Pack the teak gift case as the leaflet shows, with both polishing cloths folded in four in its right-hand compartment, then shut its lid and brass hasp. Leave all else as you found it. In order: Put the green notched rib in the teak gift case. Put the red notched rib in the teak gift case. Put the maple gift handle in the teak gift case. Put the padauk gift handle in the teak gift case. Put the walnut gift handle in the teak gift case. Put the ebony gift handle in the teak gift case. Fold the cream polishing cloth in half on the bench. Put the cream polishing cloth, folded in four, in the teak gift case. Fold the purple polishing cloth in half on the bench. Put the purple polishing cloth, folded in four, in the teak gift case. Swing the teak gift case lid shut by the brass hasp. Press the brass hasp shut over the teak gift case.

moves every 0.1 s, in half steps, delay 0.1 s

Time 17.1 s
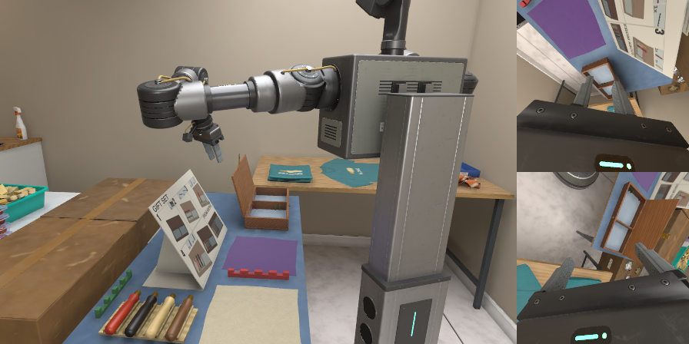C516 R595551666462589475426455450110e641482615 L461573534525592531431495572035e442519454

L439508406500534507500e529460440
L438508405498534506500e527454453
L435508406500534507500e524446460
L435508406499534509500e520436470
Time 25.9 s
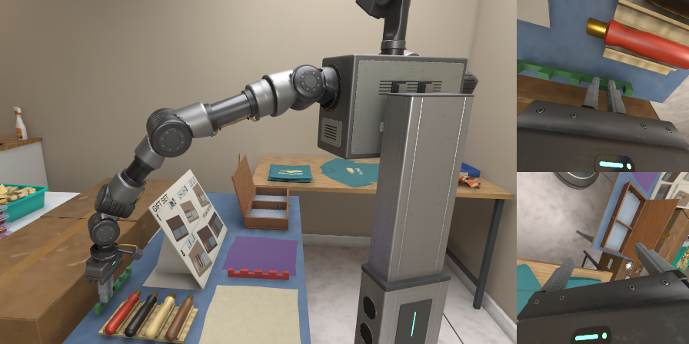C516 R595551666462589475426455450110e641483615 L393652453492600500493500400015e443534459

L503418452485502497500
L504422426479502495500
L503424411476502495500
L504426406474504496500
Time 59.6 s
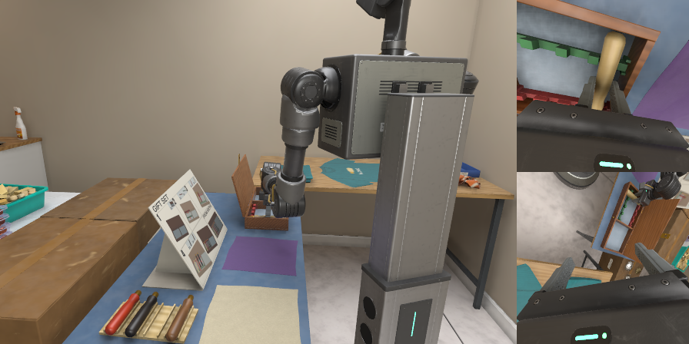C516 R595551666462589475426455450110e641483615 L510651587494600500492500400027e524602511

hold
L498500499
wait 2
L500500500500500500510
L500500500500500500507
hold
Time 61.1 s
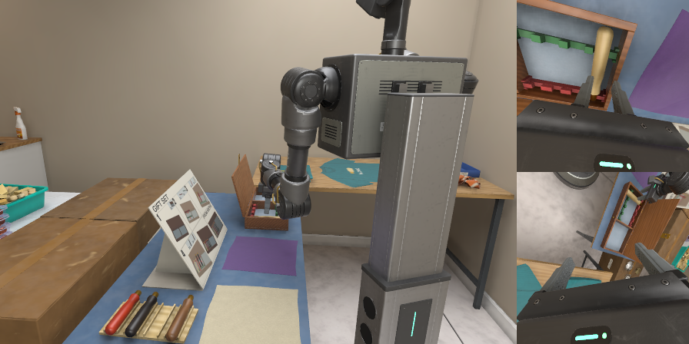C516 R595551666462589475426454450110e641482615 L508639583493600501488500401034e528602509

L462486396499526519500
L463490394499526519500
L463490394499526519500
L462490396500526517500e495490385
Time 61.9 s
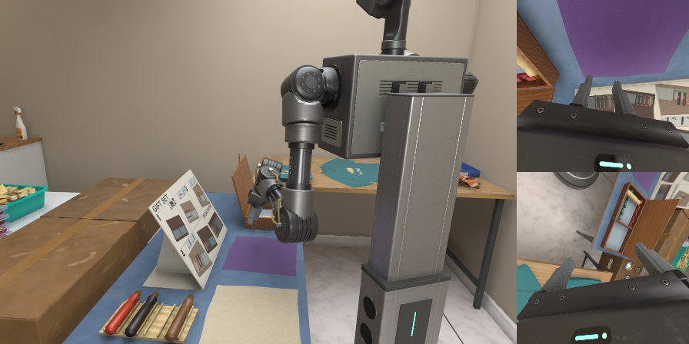C516 R595551666462589475426454450110e641483615 L493633540470595509455494411037e525600463

L454490397494518515500e476444386
L453490399491516516500e472438393
L449490396487514515500e467434402
L447490397482510514500e466434418
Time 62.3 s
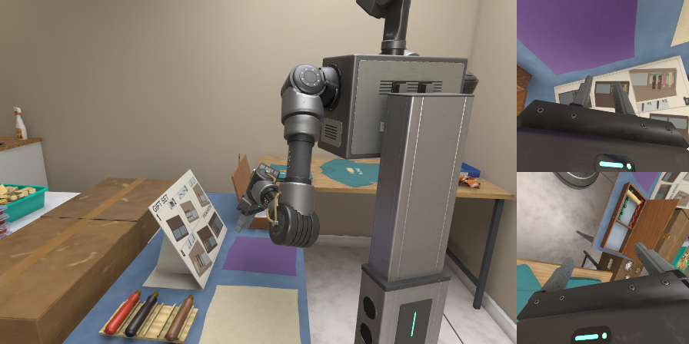C516 R595551666462589475426455450110e641483615 L483631518461591510444484419037e520589439

L444492397478508514500e465434430
L444494397475506511500e469438440
L446496394471502509500e482444447
L454498393469500502500
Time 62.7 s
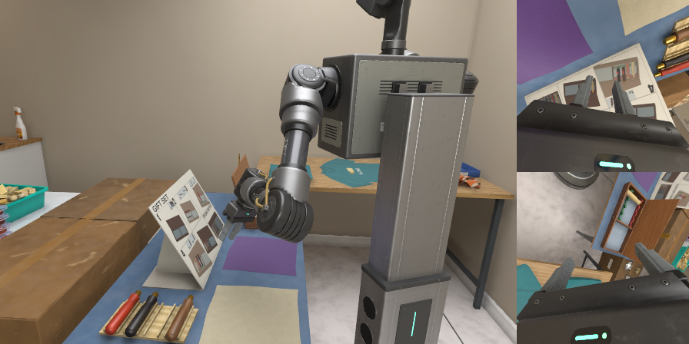C516 R595551666462589475426455450110e641483615 L472629496453588499441467426037e513575423

L464502392468496496500
L471504397467496491500e583510498
L469502410471500489500e601540531
L469502420475504487500e598558556
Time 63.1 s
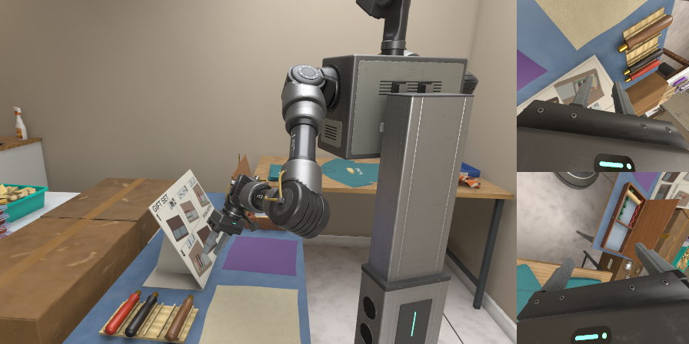C516 R595551666462589475426455450110e641483615 L464630476453586481441454434037e524571417

L461502425479510485500e575564574
L453502426480516483500e550566588
L443500429483520483500
L436500431487524483500
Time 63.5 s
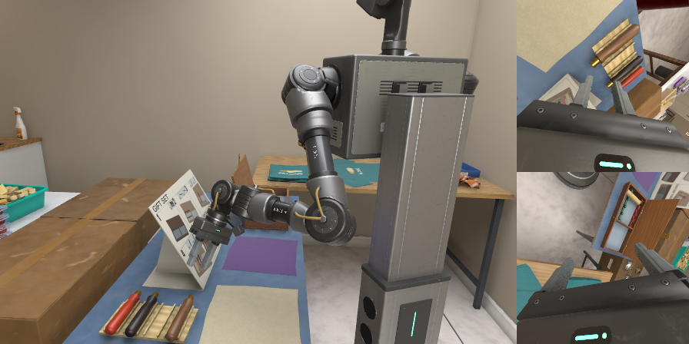C516 R596551666462589475426454450110e641483615 L456630459461587469432450446037e543586435

L432500438492528484500
L429500448497532483500
L429498461504532481500
L432500475508530479500
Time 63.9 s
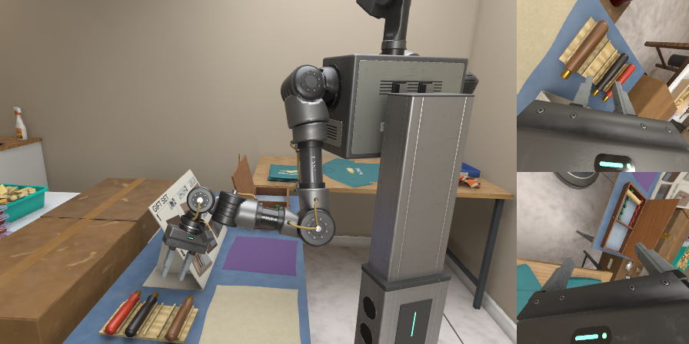C516 R595551666462589475426455450110e641483615 L441630443467590470416458466037e534601464

L436498486511528481500
L440496494514528481500
L445496497515528479500
L451496499516528477500
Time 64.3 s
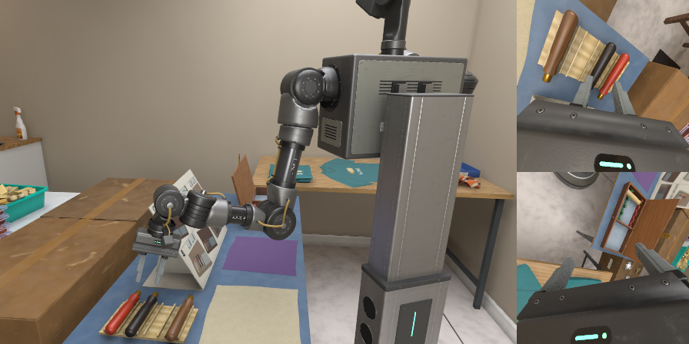C516 R595551666462589475426455450110e641483615 L429630439474595483406471481037e508601477

L454494501515526479500
L456494500514526478500
L457502498513524479500
L461516499510522483500
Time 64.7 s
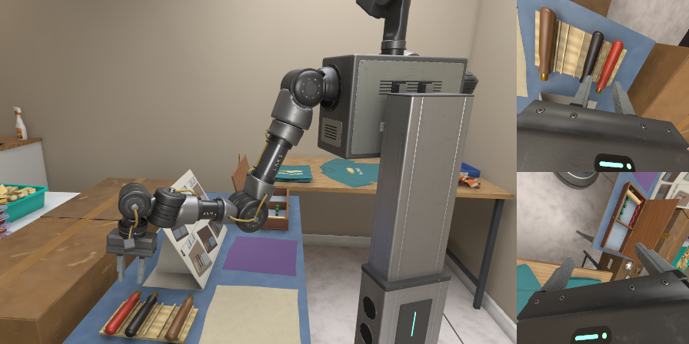C516 R595551666462589475426455450110e641483615 L417629439490600499400490500037e489594475

L473528500507516488500
L487532501503508492500
L497530500
L500520500
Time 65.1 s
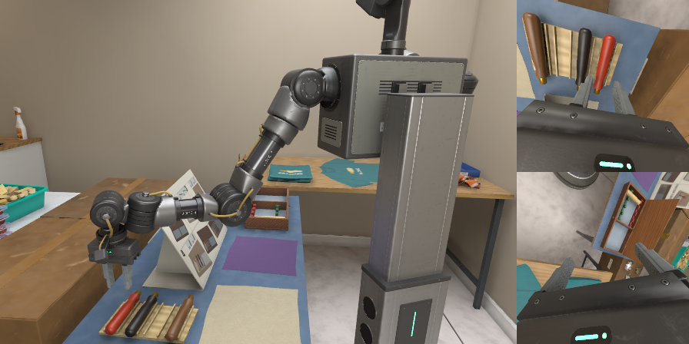C516 R595551666462589475426455450110e641483615 L411633439500600505401500512037e479588470

hold
L500502500
hold
hold
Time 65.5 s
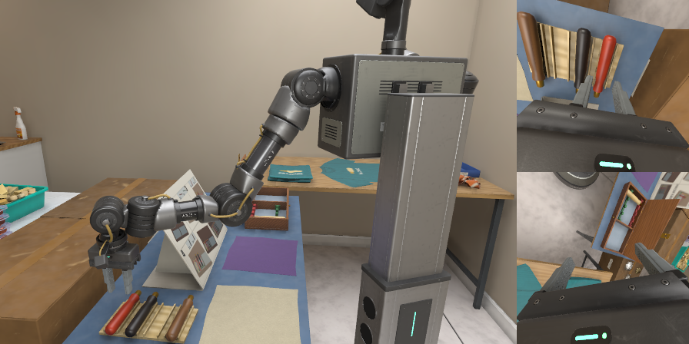C516 R595551666462589475426455450110e641483615 L411637439501600505401500512037e480588470

hold
L503512502
L504526505
L504540505
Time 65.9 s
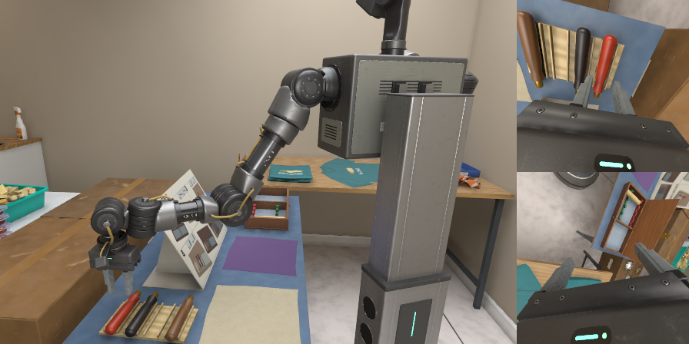C516 R595551666462589475426455450110e641483615 L411639439501600505401500512037e480588470

L502548507
L501548506
L500544503
L502536501
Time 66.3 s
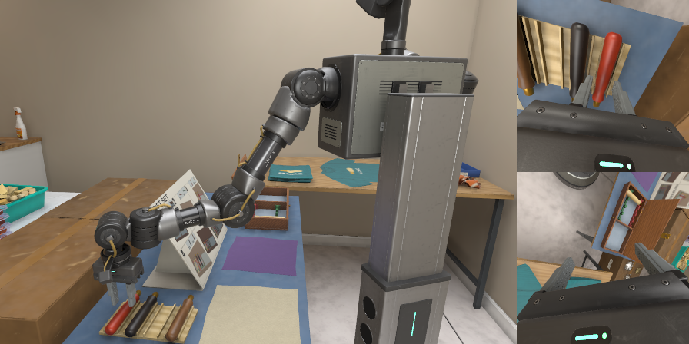C516 R595551666462589475426455450110e641483615 L411649441501600505401500512037e481589470

L502530501
L500518500
hold
hold
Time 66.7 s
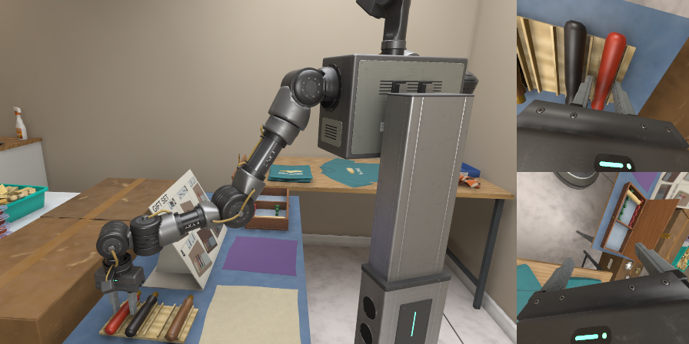C516 R595551666462589475426455450110e641483615 L412654441501600505401500512037e481589469

L500498500500500500463
hold
hold
hold
hold
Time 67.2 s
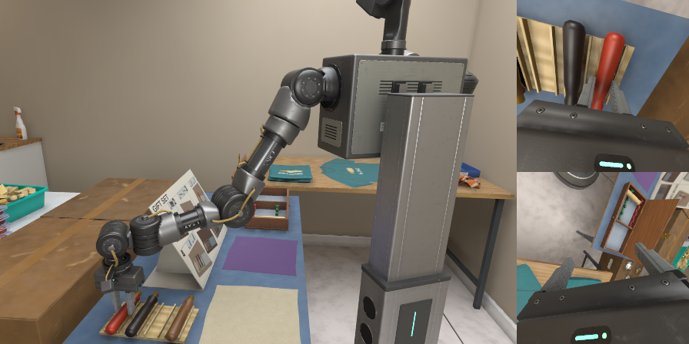C516 R595551666462589475426455450110e641483615 L411654441501600505401500512027e481589469

hold
L500482500
L502462501499498502500
L506440499500494503500
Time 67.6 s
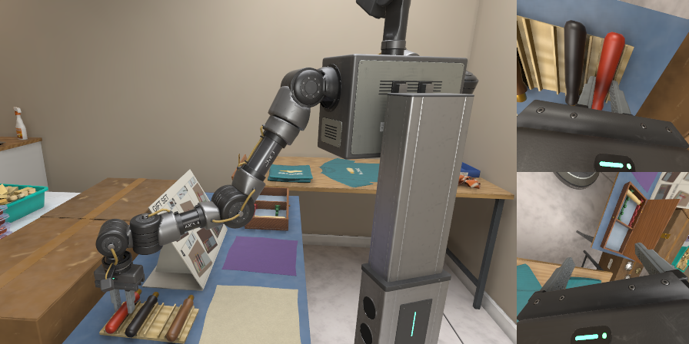C516 R595551666462589475426455450110e641483615 L411652441501600505401500512027e481589469

L512428497501488506500
L526440494499474512500
L540464492495460516500
L548478488495450521500
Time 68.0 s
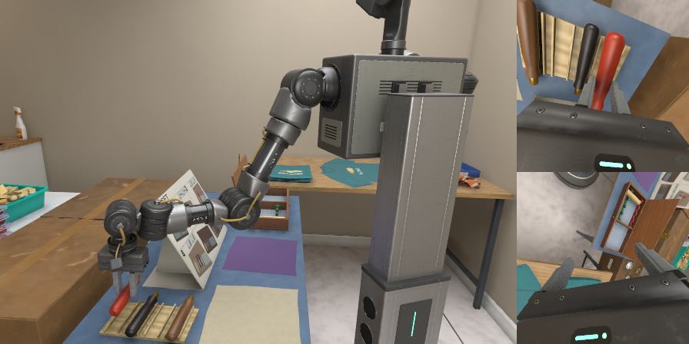C516 R595551666462589475426455450110e641483615 L414640440495600504400495502027e485592473

L548482485492446524500
L549482487492446524500
L552482486491446523500
L559482486489444522500
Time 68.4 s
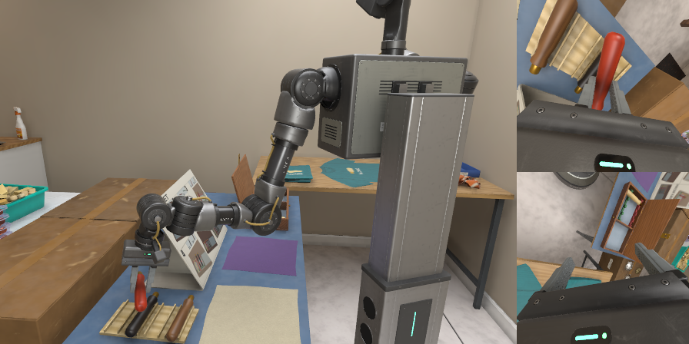C516 R595551666462589475426455450110e641483615 L425635437477597492411475461027e501599480

L564482490486446519500
L572482496484446518500
L580486506485446517500
L589492520491450513500
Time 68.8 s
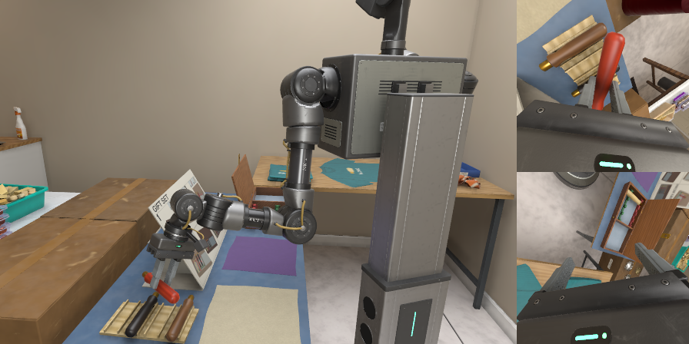C516 R595551666462589475426454450110e641483615 L440631436470591471438458434027e526602471

L594498531496456509500e568416329
L593504545501464506500e531416362
L594510558503470502500e513428401
L589512568507476500500
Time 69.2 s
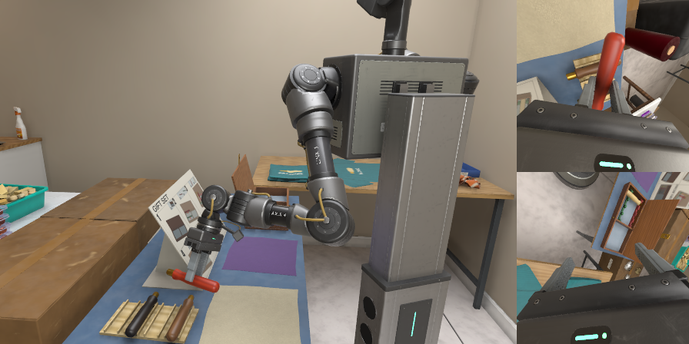C516 R596551665462589475426455450110e641483615 L460631443475588459464452420027e542585434

L587514574510480500500
L582514582511482498500
L577512588514484498500
L566512593516488495500
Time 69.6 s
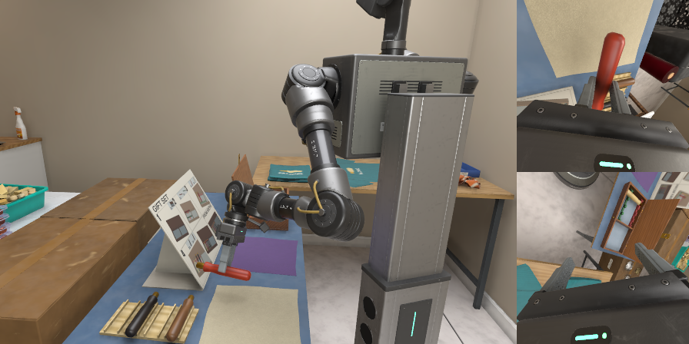C516 R595551666462589475426455450110e641483615 L478633459480590462477458412027e542577424

L560512598520490493500
L554512606523492492500
L550510608523492492500
L543508611524494490500
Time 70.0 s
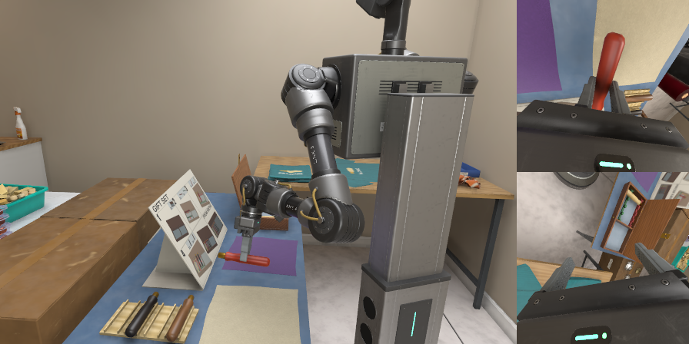C516 R595551666462589475426455450110e641483615 L491636480487596475483472405027e545582431

L540506611524496490500
L540502611523498492500
L539500610521498495500
L537498609520498497500
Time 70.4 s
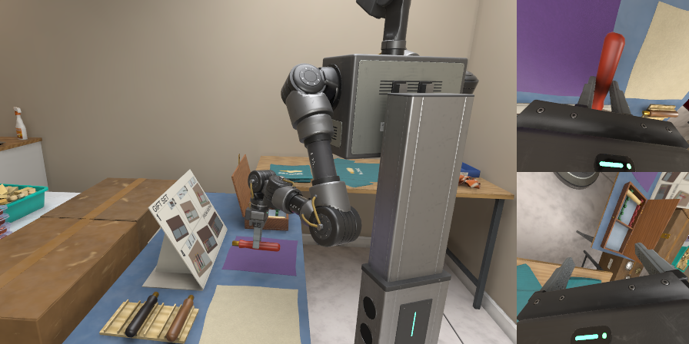C516 R595551666462589475426455450110e641483615 L499637504493599491484489402027e547591444

L539496610518498496500
L539494610516498495500
L539492610515498496500
L539492610514498498500
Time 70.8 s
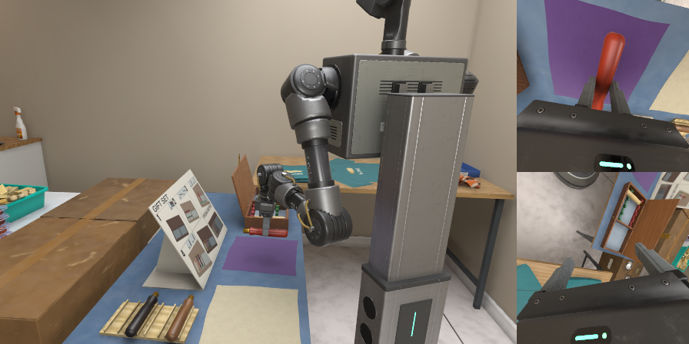C516 R595551666462589475426455450110e641483615 L508636527495600503486502401027e545597456

L537490609514500498500
L533490608512500497500
L532490610511500498500
L526490610508500499500
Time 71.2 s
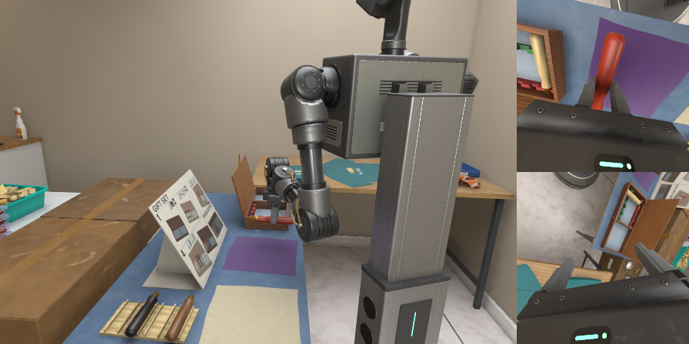C516 R595551666462589475426455450110e641483615 L514634547497599511487510401027e541602471

L519490610506500499500
L510492611501498498500
L500494609497496500500
L485494605492496501500
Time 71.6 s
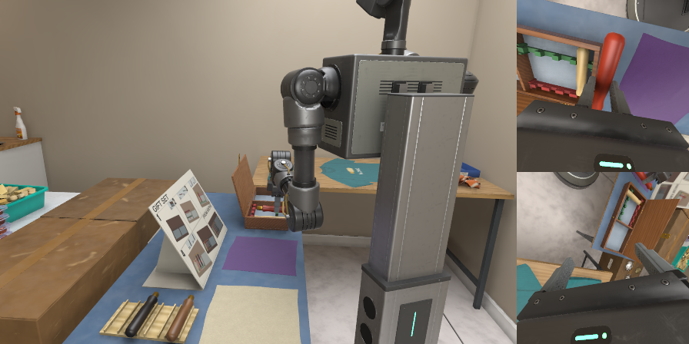C516 R595551666462589475426455450110e641483615 L519632571497599514488513402027e535604492

L470496602486496502500
L464502590484496501500
L467510575487496501500
L477520548492498501500
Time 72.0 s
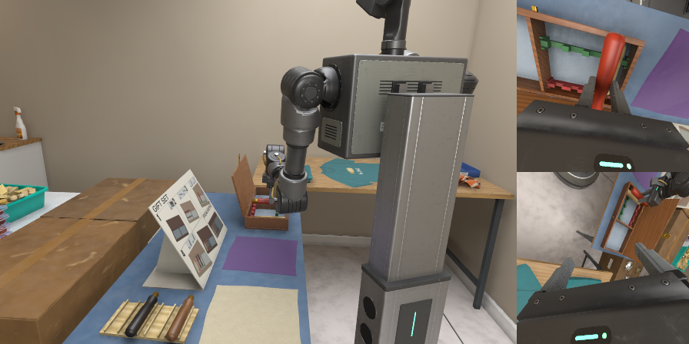C516 R595551666462589475426455450110e641483615 L513633594496600503491502400027e527600516

L490528520
L499522502
L500512497
L500504497
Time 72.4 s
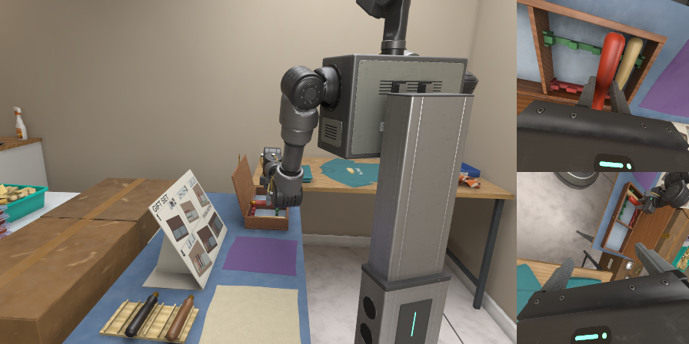C516 R595551666462589475426455450110e641483615 L511637599495600500491500400027e523598523

L500502500
hold
hold
L501500498
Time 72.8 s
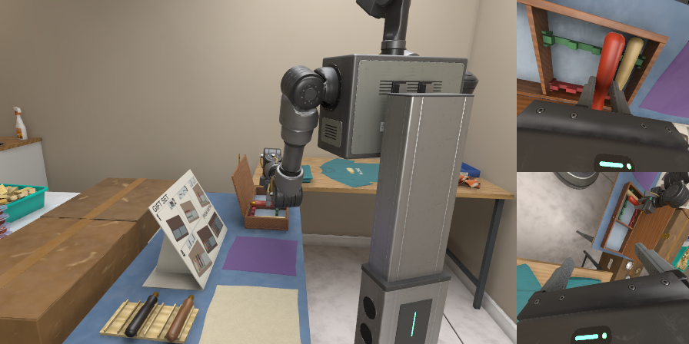C516 R595551666462589475426455450110e641483615 L511638599495600500491500400027e523598523

hold
hold
hold
L499506502501500506500
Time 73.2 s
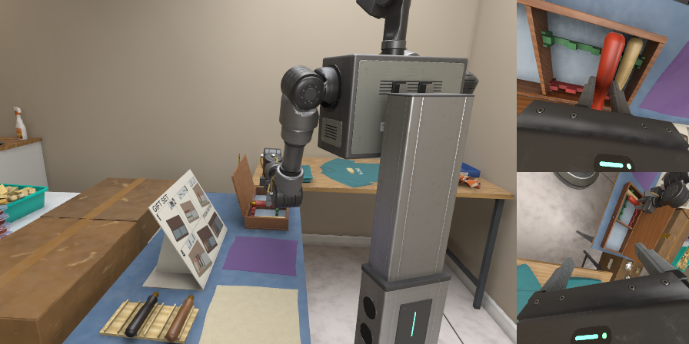C516 R595551666462589475426455450110e641483615 L511638599495600501491500400027e523598523

L499512502500500510500
L498518499501500516500
L498522499501500516500
L501528498501500508500
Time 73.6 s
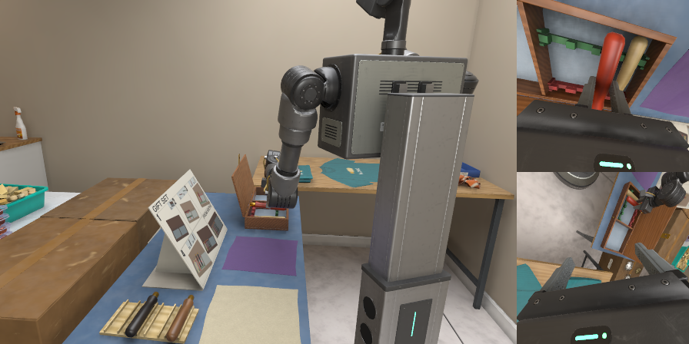C516 R595551666462589475426455450110e641483615 L511641599486599501491500400027e519598522

L504528498
L504530498500500493500
L503530500499500487500
L500526500499500484500
